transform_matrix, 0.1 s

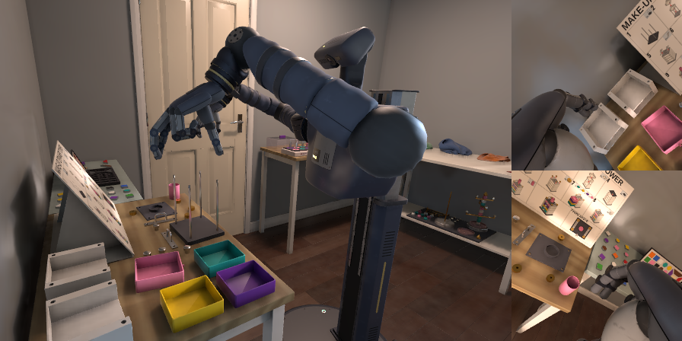R 420 -430 268, 0 0 -100, 99 17 0, 59, tips 15 10 124, 24 84 125, 6 84 125, -10 40 66, -21 39 60. L 540 199 325, 0 0 -100, -100 0 0, 96, tips 15 12 123, 24 -105 124, 6 -106 125, -10 -41 66, -22 -39 60. Base. Camera 577 762 437, -29 -92 -26, -96 29 3
right matrix: -0.168 0.986 0.004 0.420 0.986 0.168 -0.001 -0.430 -0.002 0.004 -1.000 0.268; gripper: 0.059; thumb: 0.015 0.010 0.124; index: 0.024 0.084 0.125; middle: 0.006 0.084 0.125; ring: -0.010 0.040 0.066; little: -0.021 0.039 0.060
left matrix: 0.000 -1.000 -0.001 0.540 -1.000 0.000 0.000 0.199 0.000 0.001 -1.000 0.325; gripper: 0.096; thumb: 0.015 0.012 0.123; index: 0.024 -0.105 0.124; middle: 0.006 -0.106 0.125; ring: -0.010 -0.041 0.066; little: -0.022 -0.039 0.060
base: 0.000 0.000 0.000

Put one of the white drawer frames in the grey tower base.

right gripper: 0.060
left matrix: 0.000 -1.000 0.000 0.540 -1.000 0.000 0.000 0.199 0.000 0.000 -1.000 0.325; index: 0.024 -0.106 0.124; middle: 0.005 -0.106 0.125; little: -0.021 -0.039 0.061
base: 0.012 0.000 0.000
